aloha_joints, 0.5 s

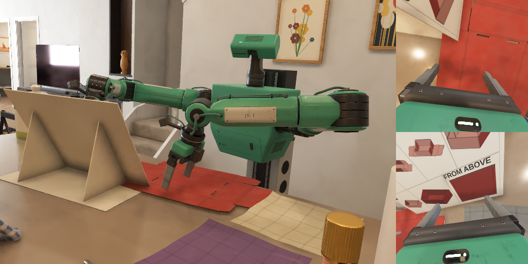R joints 98 51 -89 97 -94 55 -144, 724 -220 1039, 56 38 -74, 30 -92 -25, 110. L joints 107 42 -104 101 106 -68 -17, 608 146 962, 9 -29 -95, -96 -29 0, 110. Torso joints 549. Base. Camera 1220 814 1286, -70 -68 -20, -70 71 6
[1.861, 0.738, -1.822, 1.767, 1.858, -1.185, -0.302, 1.00, 1.716, 0.894, -1.551, 1.689, -1.633, 0.960, -2.518, 1.00, 0.549, 0.000, 0.000, 0.000]

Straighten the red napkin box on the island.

[1.819, 0.707, -1.803, 1.779, 1.833, -1.048, -0.264, 1.00, 1.648, 0.864, -1.496, 1.460, -1.545, 0.842, -2.743, 1.00, 0.550, 0.000, 0.000, 0.000]
